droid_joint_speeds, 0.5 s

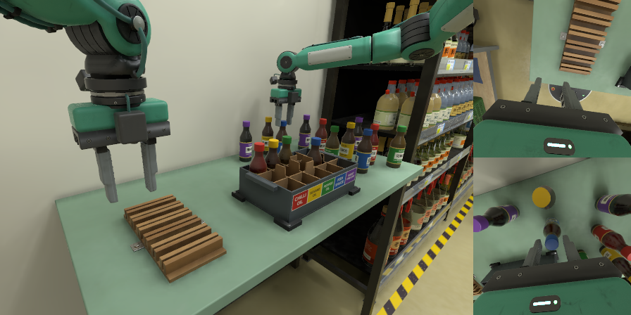R joints 55 32 -67 66 62 -80 31, 689 -273 147, 1 1 -100, 0 -100 -1, 44. L joints 72 72 -113 127 -121 63 -112, 367 340 182, 0 0 -100, 8 -100 0, 44. Torso joints 859. Base. Camera 7 407 353, 77 -53 -35, -56 -83 2

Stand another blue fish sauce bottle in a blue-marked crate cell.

[0.00, -0.01, 0.00, -0.01, 0.00, 0.00, -0.01, 0.85, 0.00, 0.00, 0.00, 0.00, 0.00, 0.00, 0.00, 0.60, 0.000, 0.000, 0.000, 0.000]
